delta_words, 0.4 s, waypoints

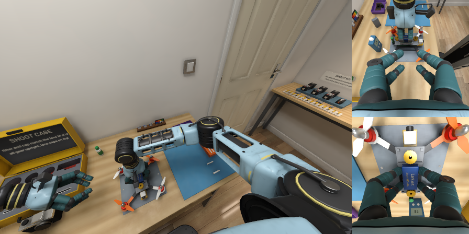R -174 579 227, 0 100 0, -92 0 -40, 28, tips 19 -22 130, 19 22 131, -19 22 131, -19 -22 131. L -318 466 143, 72 62 32, 41 0 -91, 26, tips 19 21 131, 19 -21 131, -19 -21 131, -19 21 131. Base. Camera 1455, 0 67 75, 100 0 0

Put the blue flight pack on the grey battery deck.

R right 3 up 16 away 1 tipaway 0 open 37t500476500i500524500m500525500r500476500 L right 0 tipaway 0 close 1t500500500i500500500m500499500r500501500 B500500500
